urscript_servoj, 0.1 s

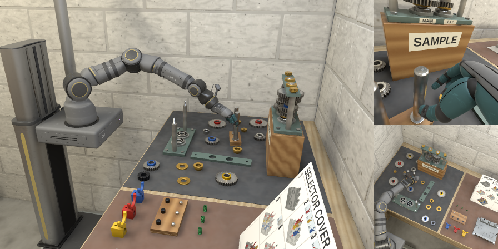R joints -40 66 -53 69 57 19 43, 720 94 926, 43 38 -82, 67 -75 0, 20, tips 13 16 104, 13 62 105, 5 36 62. Torso joints 555. Base. Camera 778 -1159 1478, -19 89 -41, 98 20 0
servoj([-0.6996, 1.1449, -0.9298, 1.2086, 0.9949, 0.3402, 0.7424])
rq_move(190)
set_thumb([0.013, 0.016, 0.104])
set_index([0.013, 0.062, 0.105])
set_middle([0.005, 0.036, 0.062])
set_torso([0.555])
set_base([0.000, 0.000, 0.0000])

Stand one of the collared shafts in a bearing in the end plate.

servoj([-0.6862, 1.2230, -0.9616, 1.1105, 0.9861, 0.3706, 0.8241])
set_index([0.013, 0.063, 0.105])
set_base([0.000, 0.000, -0.0001])
